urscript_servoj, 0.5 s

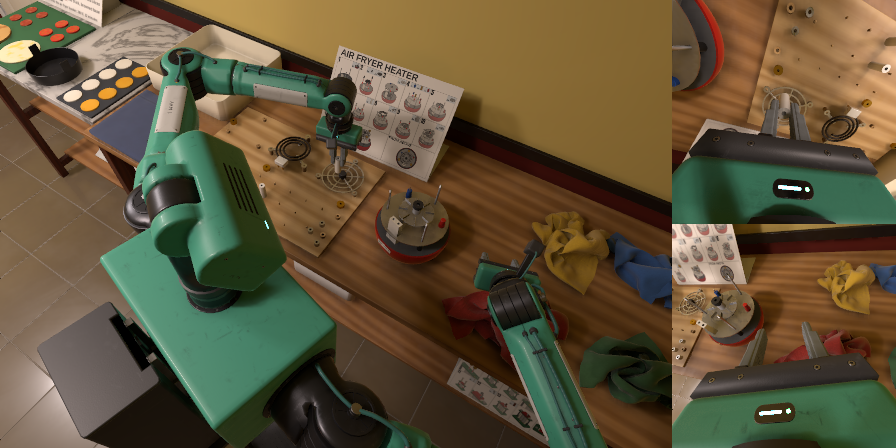R joints 69 69 -69 131 54 -51 40, 568 -215 1101, 69 42 -59, 52 -85 0, 52. L joints 98 55 -98 109 94 -87 -101, 553 281 1038, 0 0 -100, -43 90 0, 16. Torso joints 676. Base. Camera -10 -323 1887, 40 43 -81, 74 -67 1
servoj([1.2111, 1.1972, -1.1978, 2.2947, 0.9488, -0.8874, 0.6916]) # right
rq_move(135) # right
servoj([1.7057, 0.9588, -1.7107, 1.9005, 1.6346, -1.5195, -1.7573]) # left
rq_move(217) # left
set_torso([0.676])
set_base([0.000, 0.000, 0.0000])

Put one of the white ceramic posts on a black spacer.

servoj([1.2111, 1.1986, -1.1976, 2.2961, 0.9495, -0.8867, 0.6914]) # right
servoj([1.7406, 0.6646, -1.6735, 1.6767, 1.7023, -1.5580, -1.6873]) # left
rq_move(255) # left
set_base([0.000, 0.000, -0.0003])
